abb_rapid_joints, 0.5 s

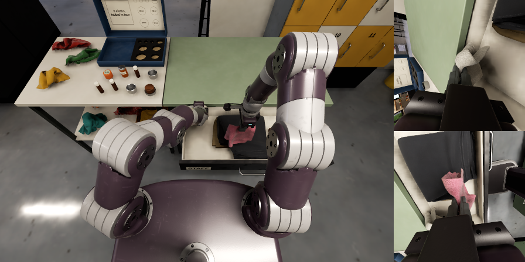R joints 3 36 10 113 0 20 87, 422 -206 239, 0 0 -100, -100 0 0, 9. L joints -28 42 77 22 -103 21 34, 597 -10 155, 73 0 -69, -69 -1 -73, 9. Torso joints 741. Base. Head 0 60. Camera 10 -1 927, 50 0 -87, 0 -100 0
T_ROB_R: MoveAbsJ [2.6,35.9,10.3,113.2,0.1,20.3,87.4], vmax, fine, tool0;
T_ROB_R: g_MoveTo 8.6;
T_ROB_L: MoveAbsJ [-28.1,42.1,77.4,22.2,-102.9,20.7,34.3], vmax, fine, tool0;
T_ROB_L: g_MoveTo 8.8;
Set_torso [740.6];
Set_base [0.0,0.0,0.0];
Set_head [0.0,60.1];

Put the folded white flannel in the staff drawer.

T_ROB_R: MoveAbsJ [2.7,35.9,10.3,113.3,0.1,20.2,87.7], vmax, fine, tool0;
T_ROB_R: g_MoveTo 4.9;
T_ROB_L: MoveAbsJ [-29.5,42.8,83.1,17.5,-106.0,22.1,38.7], vmax, fine, tool0;
T_ROB_L: g_MoveTo 5.1;
Set_base [0.0,0.1,0.0];
